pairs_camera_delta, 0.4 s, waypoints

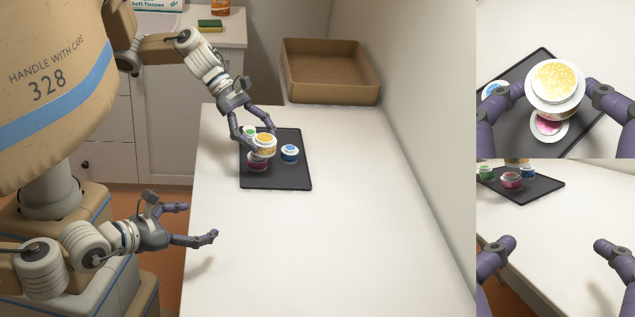R -80 120 945, 71 -10 69, 64 48 -60, 78, tips 0 -48 146, 0 46 147. L 57 -41 1129, 60 80 -6, -64 43 -63, 50, tips 0 33 145, 0 -34 146. Base. Camera 1544, 5 -81 -59

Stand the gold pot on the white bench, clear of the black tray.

R: position x=+0 y=+0 z=+0 grip=+1 thumb thumb_x=+0 thumb_y=+0 thumb_z=+0 index index_x=+0 index_y=+0 index_z=+0 | L: position x=-30 y=+86 z=-93 rotation rx=-1.6 ry=+22.0 rz=+16.1 grip=-15 thumb thumb_x=+0 thumb_y=-34 thumb_z=-13 index index_x=+0 index_y=+48 index_z=-22 | base forward=+0 left=+0 turn_left=+0.0
